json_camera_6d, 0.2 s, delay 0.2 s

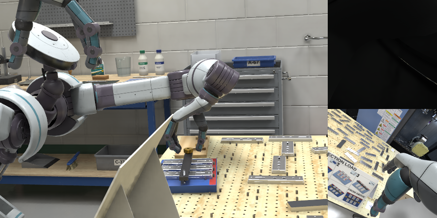R -187 -86 904, 6 98 19, 97 -1 -22, 119, tips 21 -14 152, 30 130 154, 6 130 155. L 78 120 1711, 6 98 19, 99 -3 -12, 46, tips 21 -25 153, 34 -91 155, 9 -91 155. Camera 521, -6 -98 -19
{"right": {"position": [-0.187, -0.086, 0.904], "rotation": [0.217, -0.199, 0.956, 0.974, -0.014, -0.224], "gripper": 0.119, "thumb": [0.021, -0.014, 0.152], "index": [0.030, 0.130, 0.154], "middle": [0.006, 0.130, 0.155]}, "left": {"position": [0.078, 0.120, 1.711], "rotation": [0.109, -0.195, 0.975, 0.992, -0.035, -0.118], "gripper": 0.046, "thumb": [0.021, -0.025, 0.153], "index": [0.034, -0.091, 0.155], "middle": [0.009, -0.091, 0.155]}}

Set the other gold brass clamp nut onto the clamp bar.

{"right": {"position": [-0.187, -0.086, 0.904], "rotation": [0.219, -0.199, 0.955, 0.974, -0.013, -0.226], "gripper": 0.119, "thumb": [0.021, -0.014, 0.152], "index": [0.030, 0.130, 0.154], "middle": [0.006, 0.130, 0.155]}, "left": {"position": [0.078, 0.104, 1.711], "rotation": [0.066, -0.193, 0.979, 0.996, -0.043, -0.076], "gripper": 0.046, "thumb": [0.021, -0.024, 0.153], "index": [0.034, -0.090, 0.155], "middle": [0.009, -0.091, 0.155]}}
